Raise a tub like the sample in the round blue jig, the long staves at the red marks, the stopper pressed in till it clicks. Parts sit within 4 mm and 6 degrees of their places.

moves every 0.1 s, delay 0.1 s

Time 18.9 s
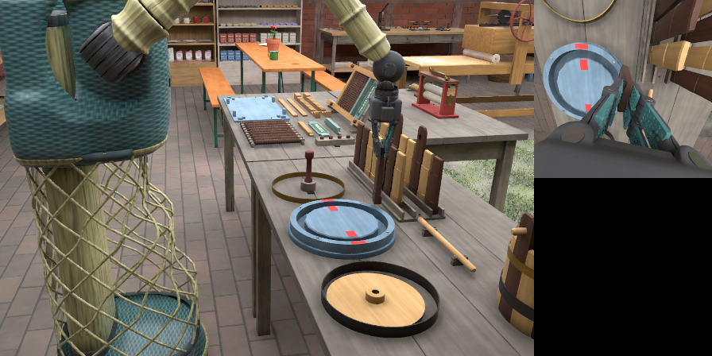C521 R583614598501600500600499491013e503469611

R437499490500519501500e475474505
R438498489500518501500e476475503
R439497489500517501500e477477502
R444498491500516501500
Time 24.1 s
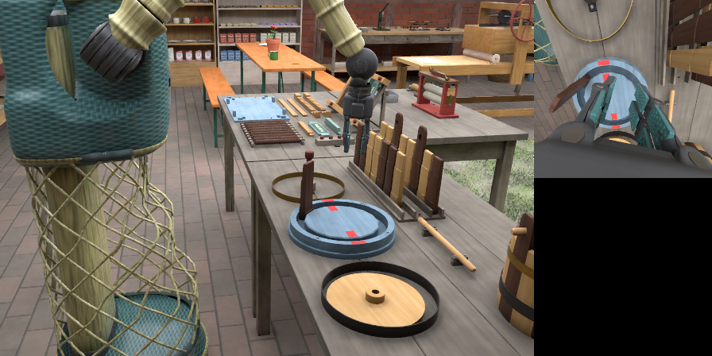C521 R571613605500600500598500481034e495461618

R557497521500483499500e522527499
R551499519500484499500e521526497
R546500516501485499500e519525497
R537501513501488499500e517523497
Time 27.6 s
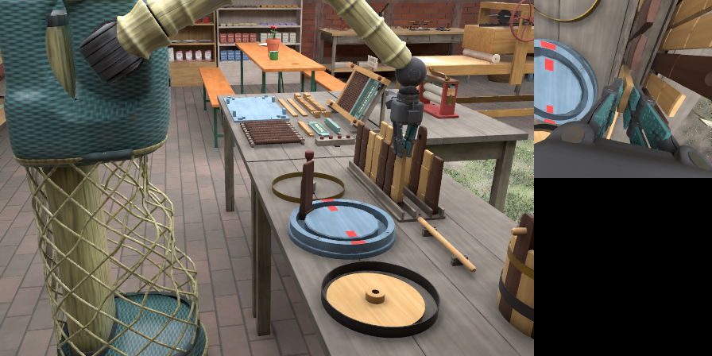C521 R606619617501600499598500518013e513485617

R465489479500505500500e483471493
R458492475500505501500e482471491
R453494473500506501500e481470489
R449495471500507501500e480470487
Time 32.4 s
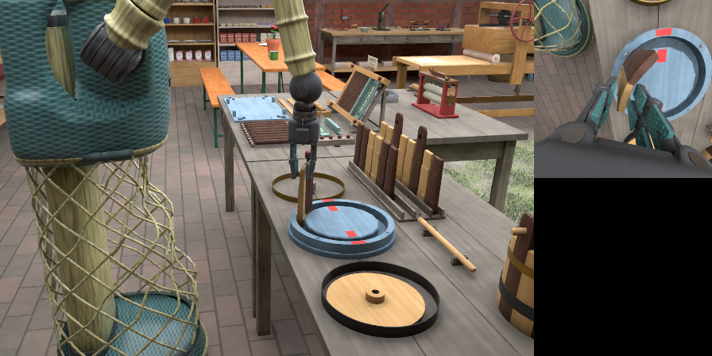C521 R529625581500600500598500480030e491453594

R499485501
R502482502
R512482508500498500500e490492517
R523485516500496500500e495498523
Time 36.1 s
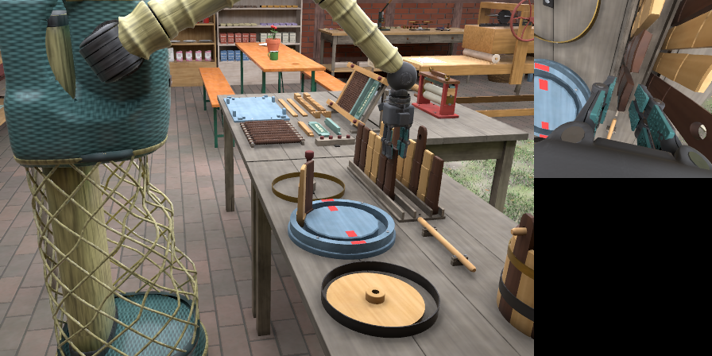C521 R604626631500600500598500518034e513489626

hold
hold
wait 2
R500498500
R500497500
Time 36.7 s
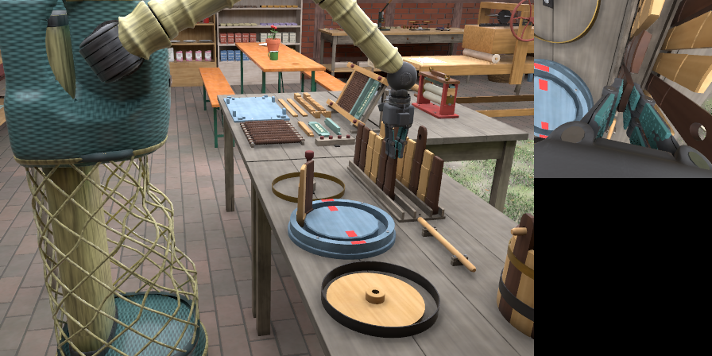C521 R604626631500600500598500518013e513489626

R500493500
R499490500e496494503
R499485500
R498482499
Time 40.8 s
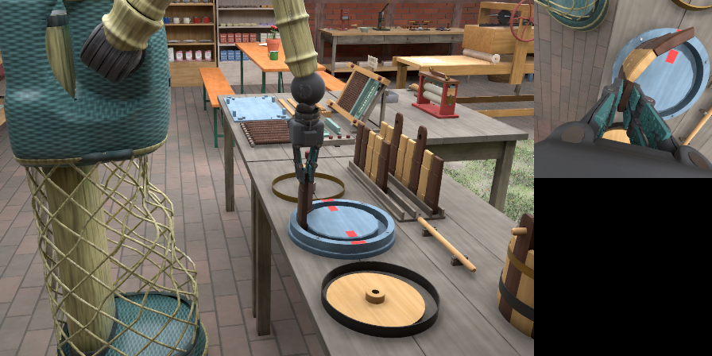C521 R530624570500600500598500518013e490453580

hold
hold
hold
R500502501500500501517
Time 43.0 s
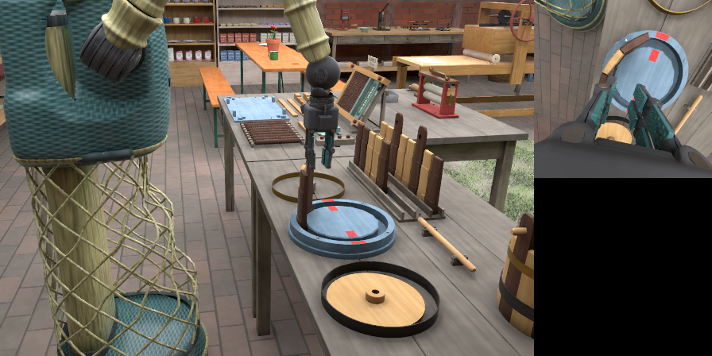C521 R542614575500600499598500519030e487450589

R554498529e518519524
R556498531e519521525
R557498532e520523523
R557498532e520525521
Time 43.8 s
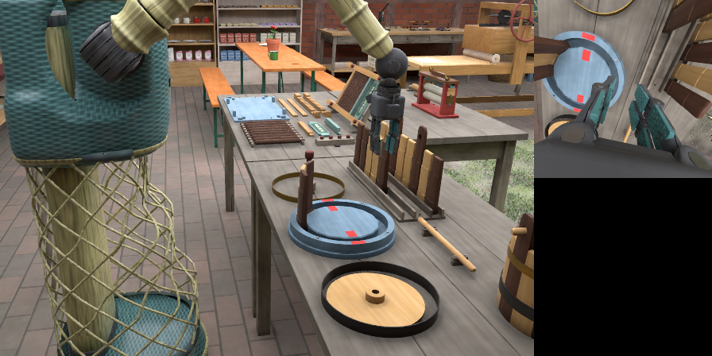C521 R590612601499600499598501519034e505471609

R555499530e521538513
R551500527e520539511
R545501524e518538509
R537502520
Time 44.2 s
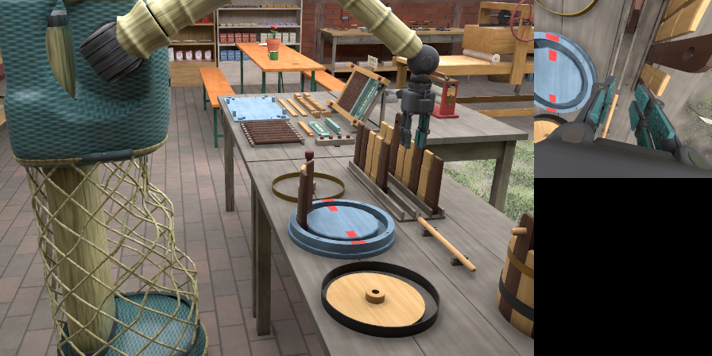C521 R614612614499600499598501519034e515487615

R529503515
R518505509
R509507504
R503505501
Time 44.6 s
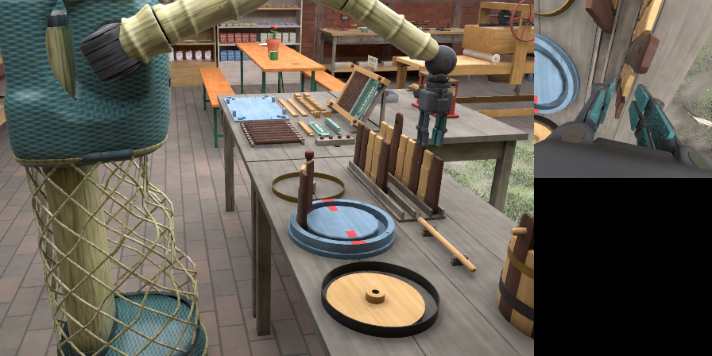C521 R627613621499600499598501519034e520501617

R501502500
hold
hold
hold
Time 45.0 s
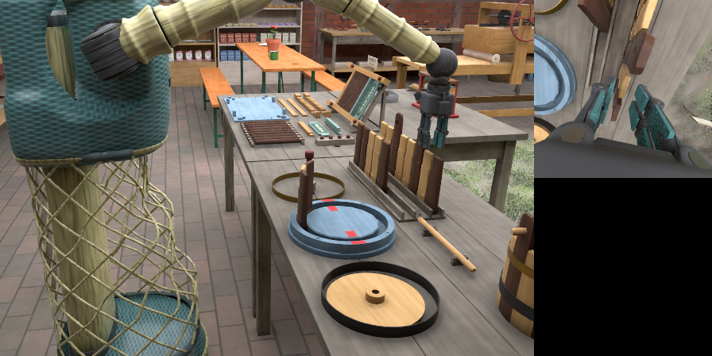C521 R628615621500600500598500519034e521503617

R500510500
R499520499
R499524499500501500500
R500521500
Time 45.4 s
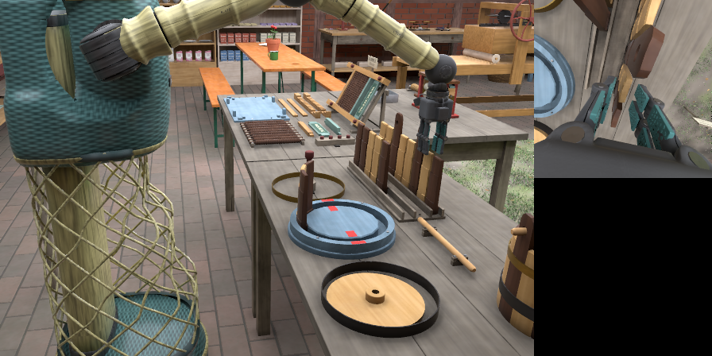C521 R628621621500600500598500519034e522505616

R500514500
R499508500
hold
hold
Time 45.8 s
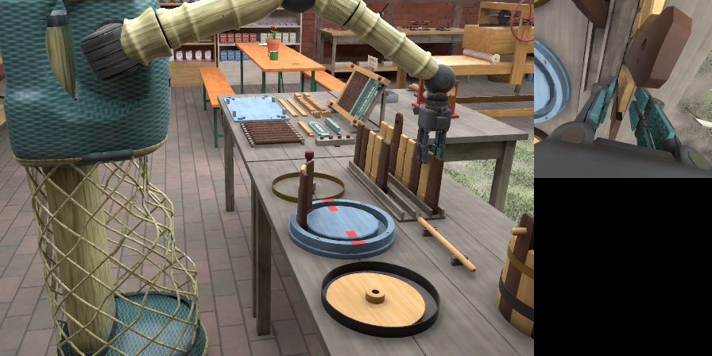C521 R628626621500600500598500518034e523509616

R500499500500500500466
hold
hold
hold
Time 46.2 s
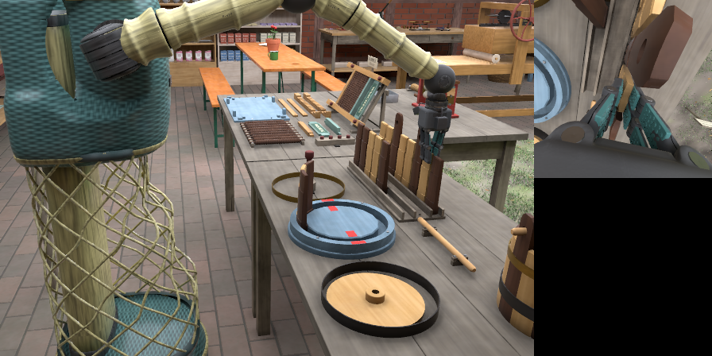C521 R628626621500600500598500518013e523509616

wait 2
R500499501
R500497501
R500493500
R500489500
R499485500
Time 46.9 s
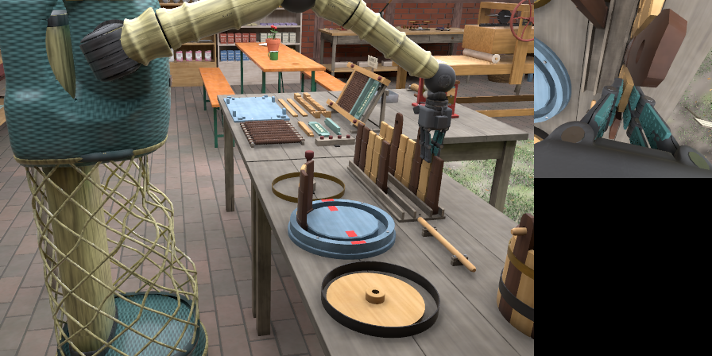C521 R628625621500600500598500518013e523508616

R497483500
R488483497e491478503
R477485492e486468503
R466490486
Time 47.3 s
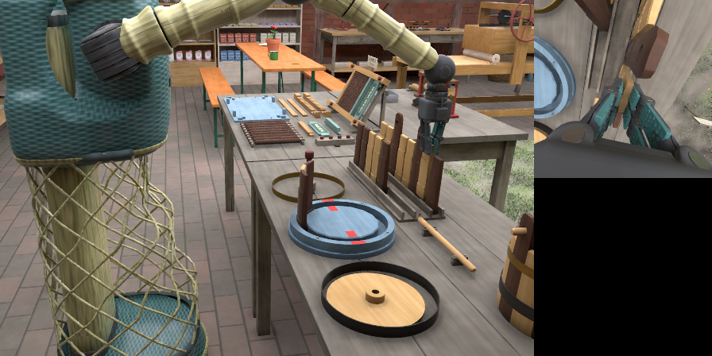C521 R626619620500600500598500518013e521502617

R460493481500499500500
R457495474500497501500
R455495468500495501500
R453496463500493501500e482465479
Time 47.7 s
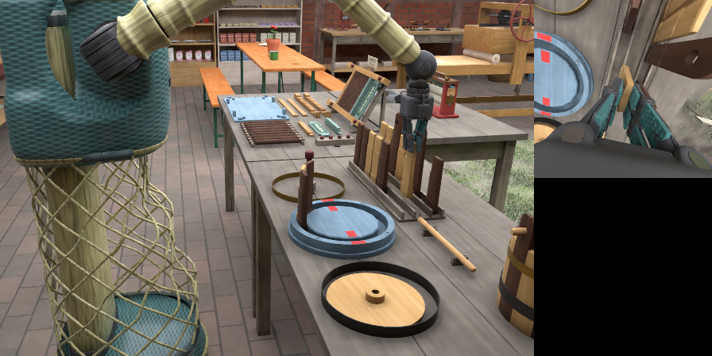C521 R610615612501600500598499520013e513485614

R452496462500492501500
R452498461500493501500
R452499461499493501500
R452499461499493501500e483475472
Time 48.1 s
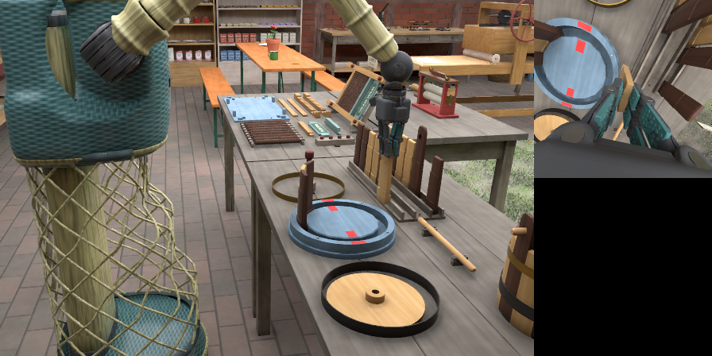C521 R589614596501600500595499530013e505470602

R452499462500493501500e483477471
R452499462500492501500e483479468
R453500461500492501500e482482468
R454499461500493501500e481483468
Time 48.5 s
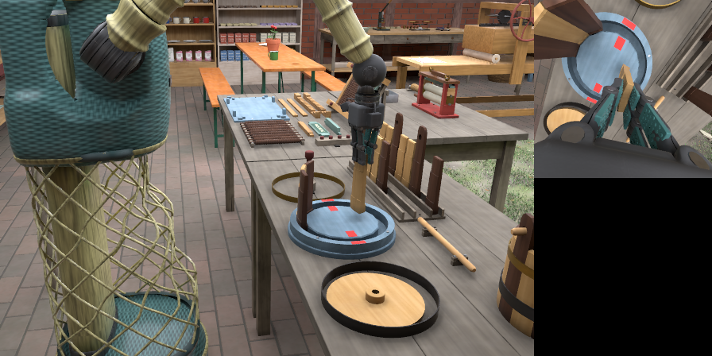C521 R567614580501600500591499541013e497459589

R455499465500494501500
R458498470499494501500
R462498476499494501500
R469499482499495501500
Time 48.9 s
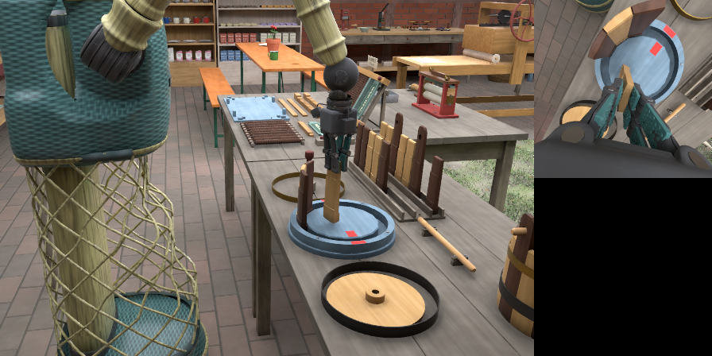C521 R547614565501600500587500550013e488452575

R476501488500497500500
R485504493
R493505497500499501500
R498504499
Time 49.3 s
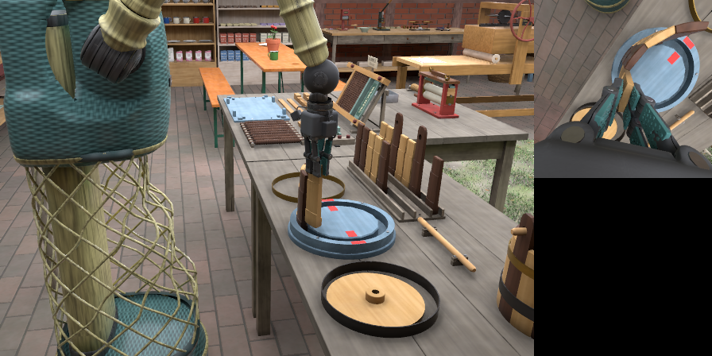C521 R536615559501600500584500554013e483449569

R500502500
hold
hold
hold
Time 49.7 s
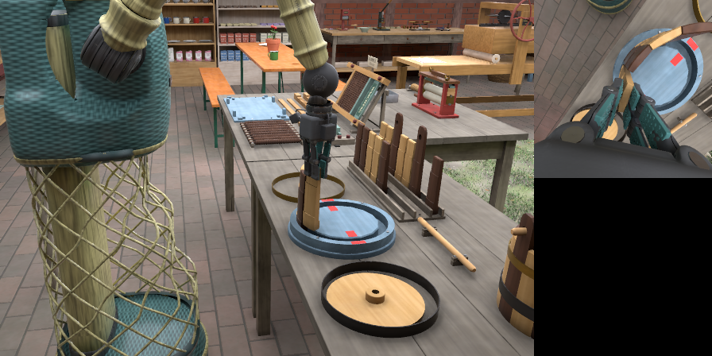C521 R536616558500600500584501555013e484450569

hold
hold
R499502502
R498505504
R498507504
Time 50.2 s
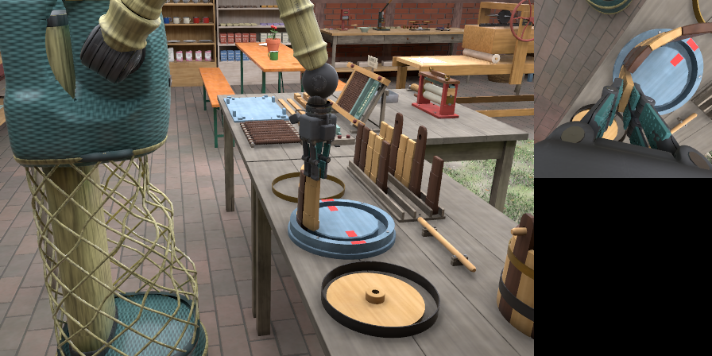C521 R536617559500600500584500555013e484450569

R499507502
R499509501
R498510500500500499500
R499510500
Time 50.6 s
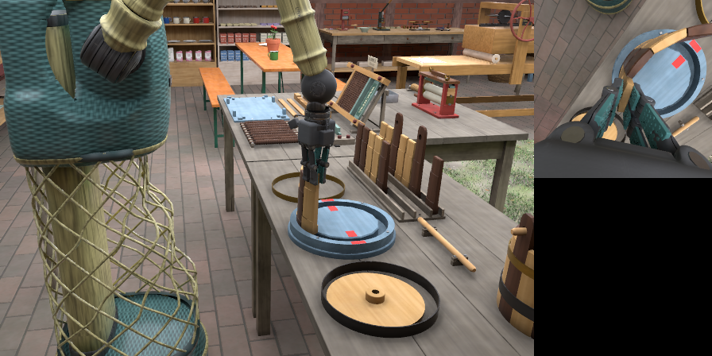C521 R535621560500600500584501555013e487453569

R499510501
R499508501
R500505500
hold
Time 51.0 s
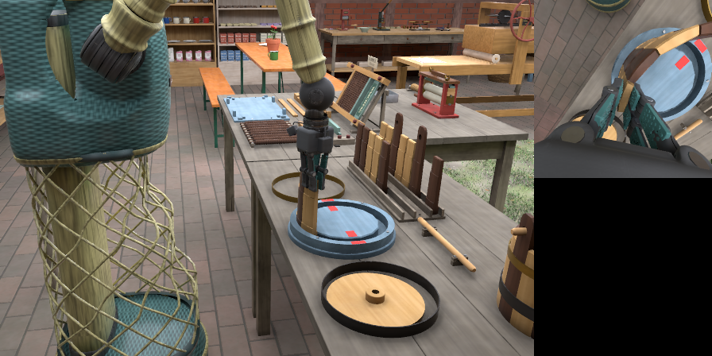C521 R535625560500600499584500555013e490455568

hold
hold
R500500501500500500517
hold
hold
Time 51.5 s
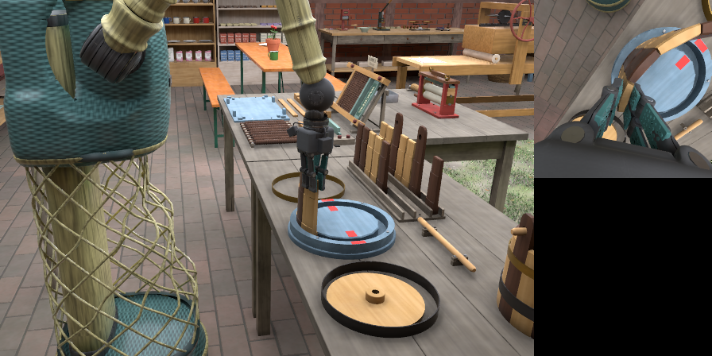C521 R535625560500600500584500555019e490456568

hold
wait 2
R499498500
R499497500
R500493500e497496506
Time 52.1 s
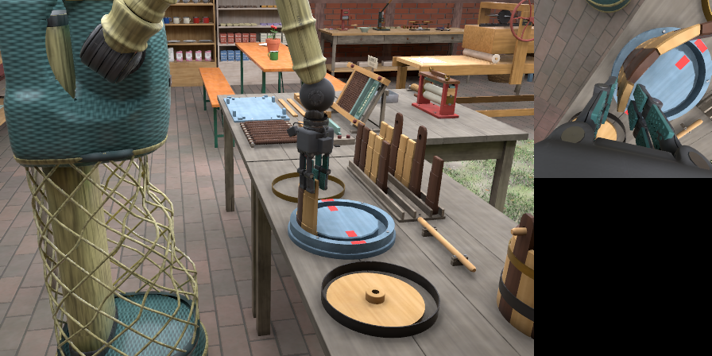C521 R535625560500600500584500555030e490456568

R500489500e494493507
R501484501e490490504
R503481502e488489503
R514483507500502500500e494493509
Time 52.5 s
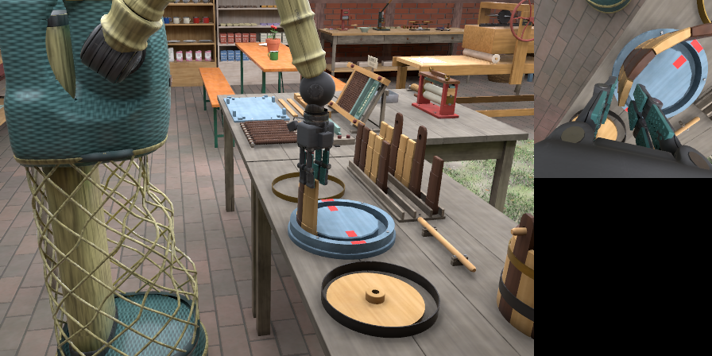C521 R535620560501600500584500555030e487453570

R528487514500503500500e503499514
R538491520500504501500e510506519
R545494522500505500504e515510522
R549496525500506500500e518514524
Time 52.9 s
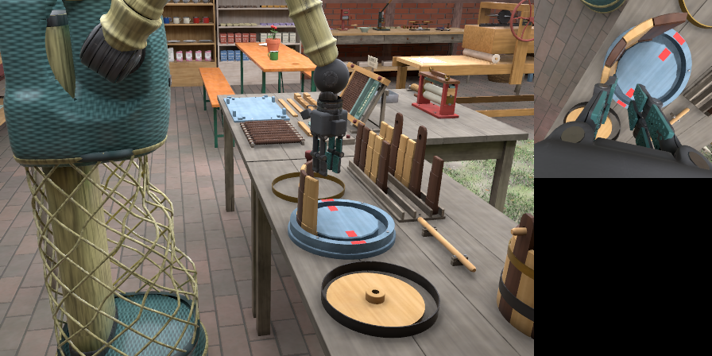C521 R546614565500600500586500551030e488452576

R553497527500507500500
R556498529500507500500
R557498529500507499500
R556498530500506499500e522525527
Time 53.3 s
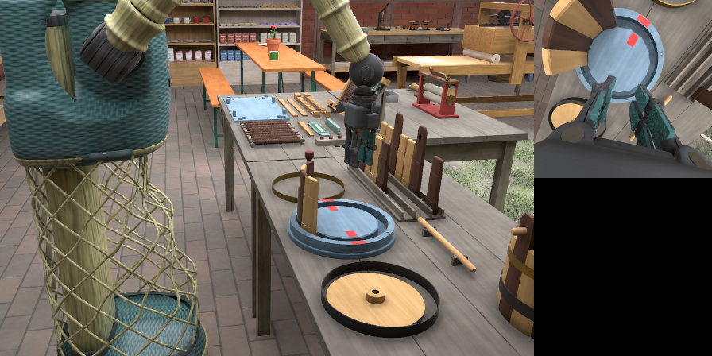C521 R569613576499600499590501543034e497460586

R556498529500506499500e522527527
R556498529500507499500e522530524
R557499529500507499500e522533521
R556500528500507499500e521536521
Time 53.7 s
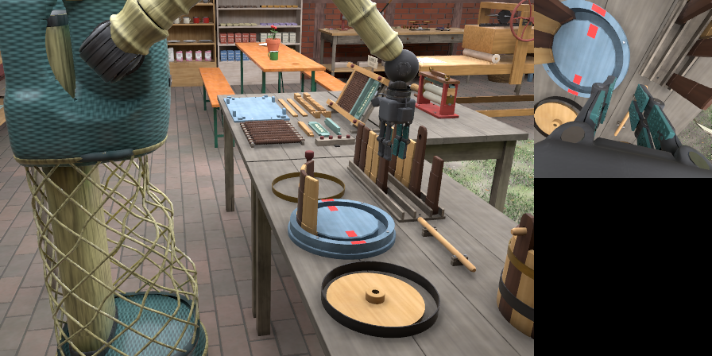C521 R594612589499600499594501533034e507472598

R554500528500506499500
R549500526500506499500
R544500522500506498500
R536502517500504498500
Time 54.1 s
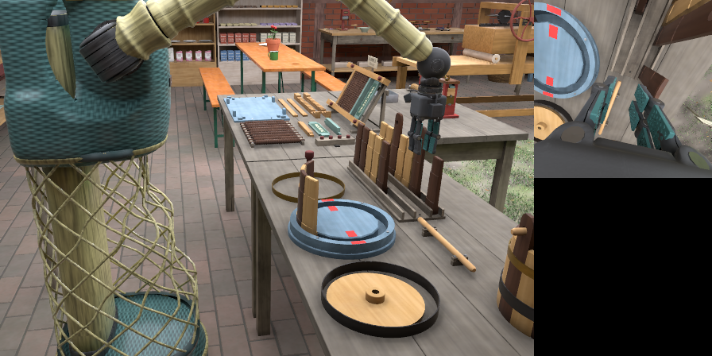C521 R617612601499600499597501524034e517489605

R528504513500503499500
R518506508
R509507503501501499500
R502505500
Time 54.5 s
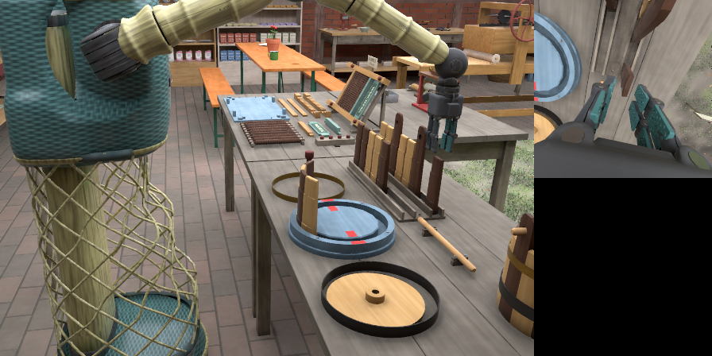C521 R630614607499600499598501519034e522503608

R500502500
hold
hold
hold
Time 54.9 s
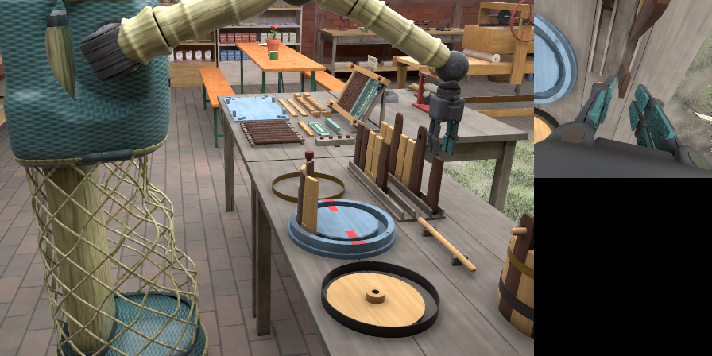C521 R631615607500600500598500519034e523504607

hold
hold
hold
R499509499
R499518499
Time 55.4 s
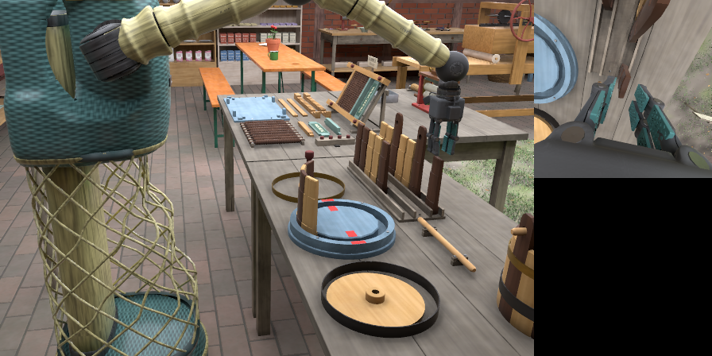C521 R631615607501600500598499519034e523504607

R500523499e504514504
R501521500e504514504
R500514501
R499507500
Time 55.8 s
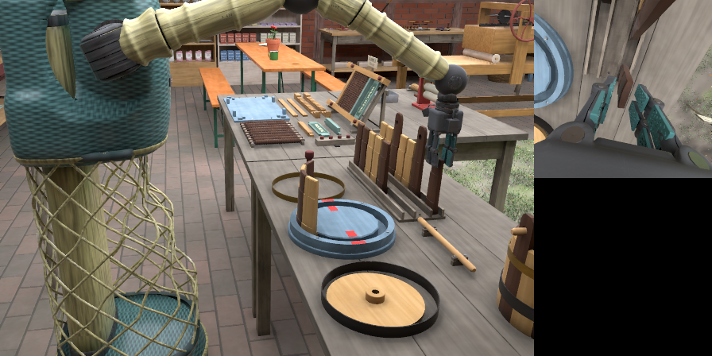C521 R631625607500600500598500519034e525509608

hold
R499501500
R500500501499501500466
hold
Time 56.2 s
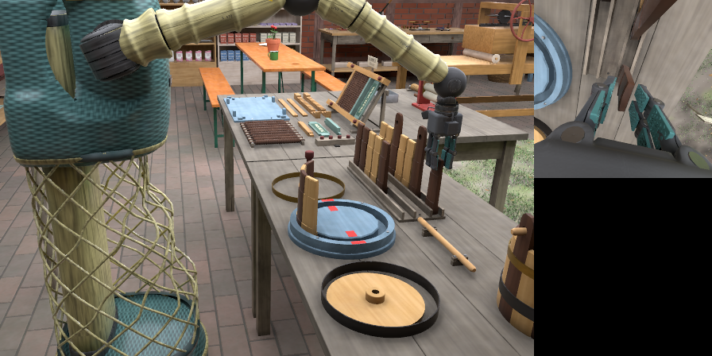C521 R631626606500600500598500519034e525510608

R499499500500500500500
hold
hold
hold
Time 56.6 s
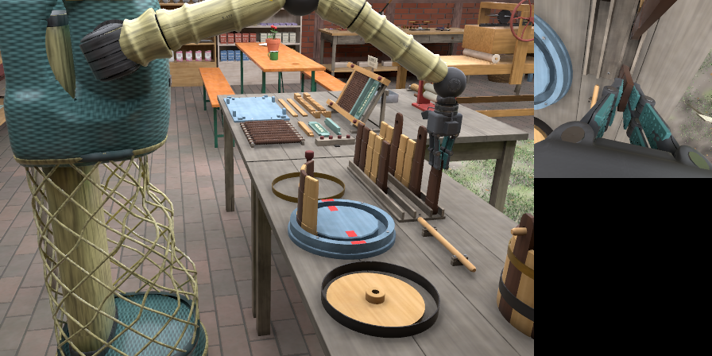C521 R631626606500600500598500518013e525510608

R500498501
R500497501
R500493500
R500489500
R500484500
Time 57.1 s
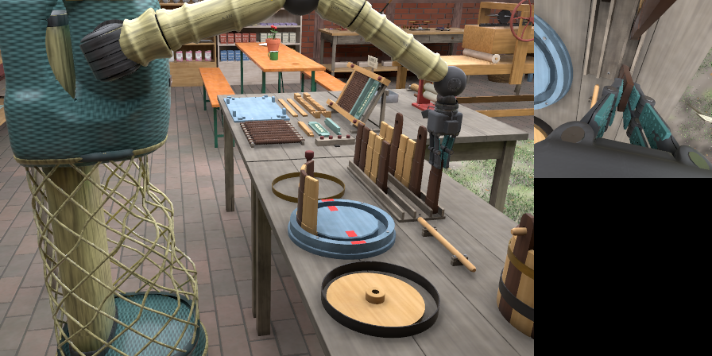C521 R631625607500600500598500518013e525510608

R498481499500499500500
R488483493500497500500
R477486486500494500500
R467490479500492500500
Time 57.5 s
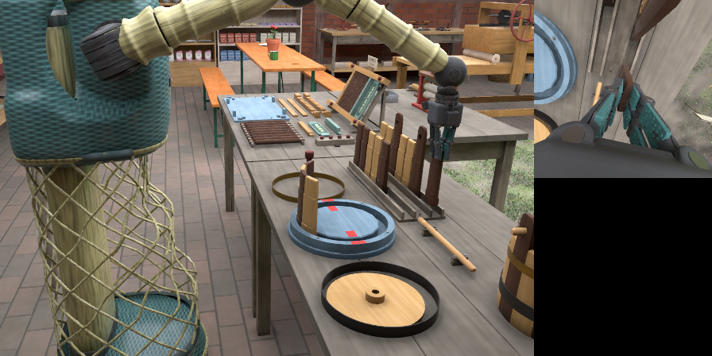C521 R629618605501600500598500520013e523503607

R461493475500490501500
R456496472500488501500e483462481
R452497468500487501500e481462478
R449497466500487501500e480463474
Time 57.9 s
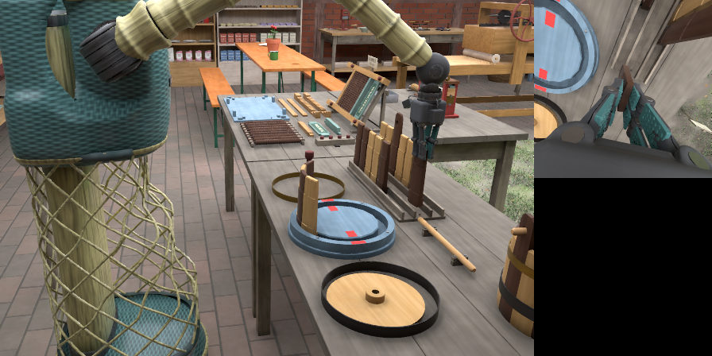C521 R613615595501600500594499535013e515486601

R447497466500487501500e479466470
R447498466500486501500e478469468
R447499465500486501500e478473467
R448499465500486501500e478475467
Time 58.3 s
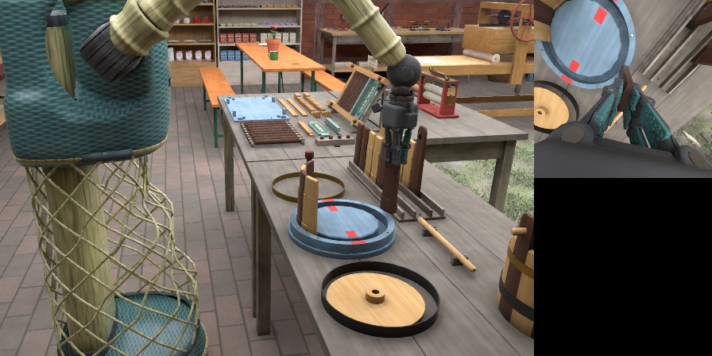C521 R590614580501600500585499553013e506470588

R448499466500486501500
R448499467500486501500
R450499467499487501500
R455498470499488501500
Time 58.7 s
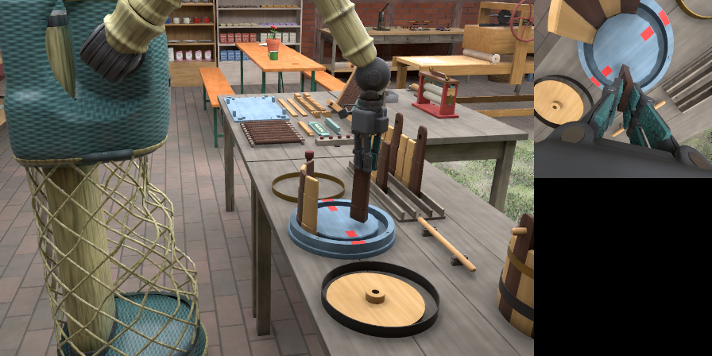C521 R567614566501600500571499570013e495460573

R461498474500490501500e480487476
R468499480500492501500
R475500484500494501500
R486503490500496501500
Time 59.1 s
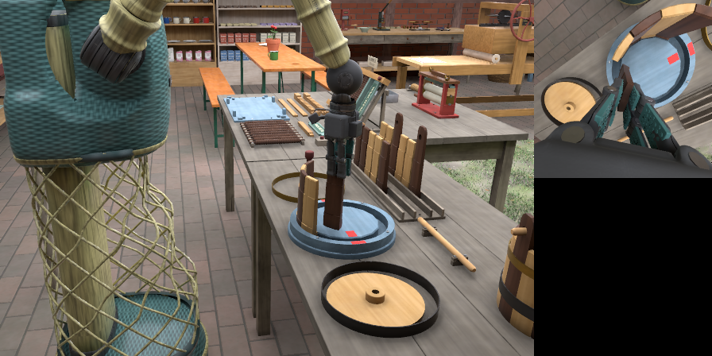C521 R549614555501600500559500580013e486454562

R494506495
R498505499
R499502501499500500500
hold
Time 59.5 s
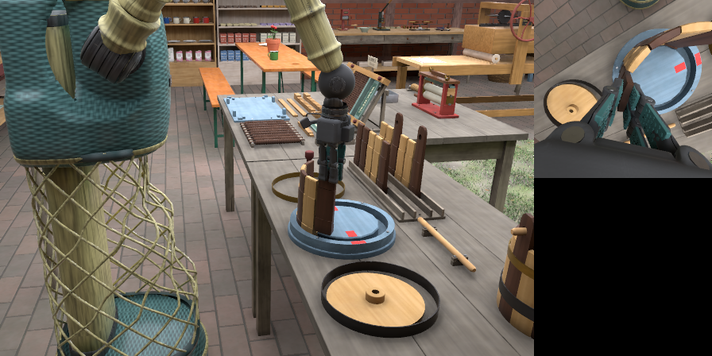C521 R545616552500600500556500583013e485454558

hold
hold
R501500500
hold
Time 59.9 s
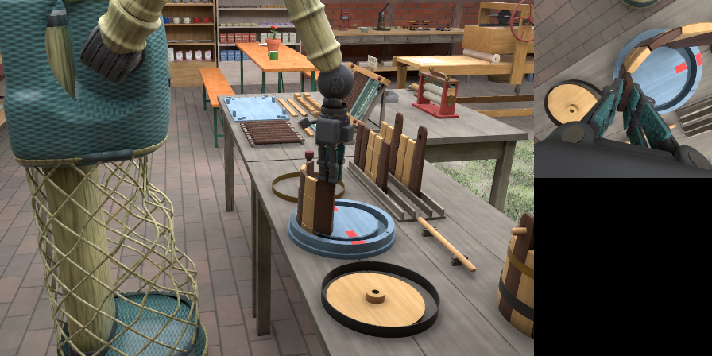C521 R544616552500600499556501583013e485454559

hold
hold
hold
R498502501
R497505502
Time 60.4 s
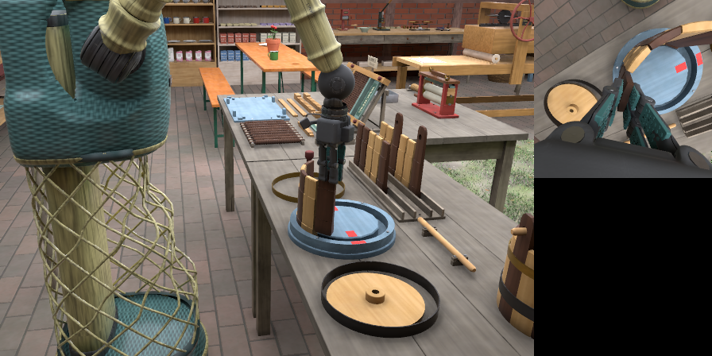C521 R545616552500600499556500583013e485454559

R497507503
R498507502
R498508501
R498510500
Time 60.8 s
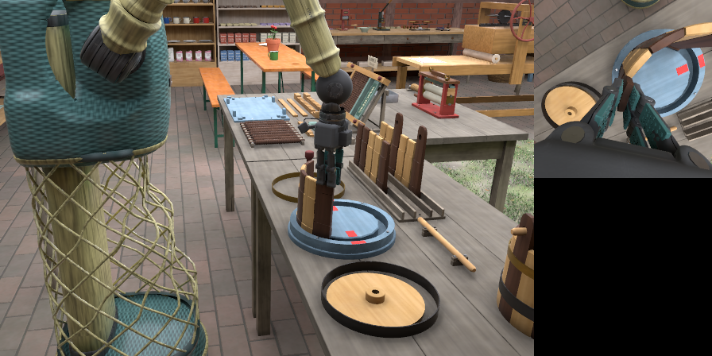C521 R544619552500600499556501583013e487455559

R498511500
R499510500
R500507500
R500504500
